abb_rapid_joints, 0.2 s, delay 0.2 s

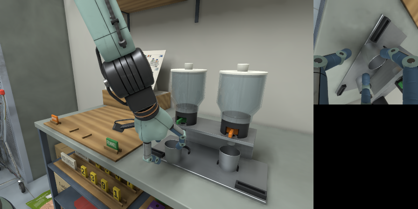R joints 41 16 136 97 24 -131, 363 -221 74, 51 0 -86, 86 -2 51, 63, tips 0 -39 147, 34 20 147, -34 20 147. Torso joints 276. Base. Camera 18 -429 311, 80 54 -26, 56 -83 0
MoveAbsJ [41.0,16.0,135.8,96.7,24.3,-130.6], vmax, fine, tool0;
g_MoveTo 62.9;
Set_thumb [0.0,-39.4,146.7];
Set_index [34.1,19.7,146.9];
Set_middle [-34.0,20.1,146.6];
Set_torso [276.2];
Set_base [0.0,0.0,0.0];

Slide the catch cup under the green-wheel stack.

MoveAbsJ [42.2,16.3,137.2,102.6,26.5,-137.6], vmax, fine, tool0;
Set_thumb [0.0,-40.1,146.7];
Set_index [34.4,19.9,147.0];
Set_middle [-34.4,20.0,146.6];
